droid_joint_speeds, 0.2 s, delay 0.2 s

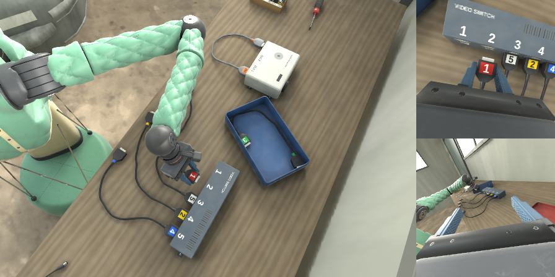R joints 51 34 -29 114 -63 58 -27, 687 -35 248, -7 100 -7, 99 6 -12, 110. L joints -43 82 52 133 -114 92 69, 550 568 63, 38 26 -89, 57 -82 0, 39. Torso joints 458. Camera 821 482 1014, -36 19 -92, 43 90 2

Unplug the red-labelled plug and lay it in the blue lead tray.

[0.00, 0.00, 0.00, 0.00, 0.00, 0.00, 0.00, 0.00, 0.32, 0.01, 0.22, -0.06, 0.28, 0.22, -0.45, 0.74, 0.000]
